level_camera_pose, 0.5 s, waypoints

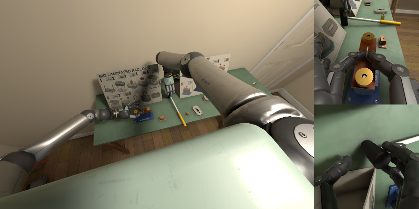R 95 686 545, 10 97 -23, 30 -25 -92, 64, tips 0 -36 145, 23 35 146, 0 46 147, -23 34 147. L -114 646 342, 89 34 30, 30 4 -95, 0, tips 0 9 144, 23 -77 145, 0 -6 146, -23 -77 145. Base. Head -16 58. Camera 1599, 0 85 52, 100 0 0
R524672386510597477530475408064t500500500i500500500m500500500r500500500 L471662335589534530530504405000t500500500i500500500m500500500r500500500 B500500500 E500500

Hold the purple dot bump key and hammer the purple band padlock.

R524666385509598481531479407064i500499500r500501500 L472662335589534530530504405000t500492496m500516491 E501500
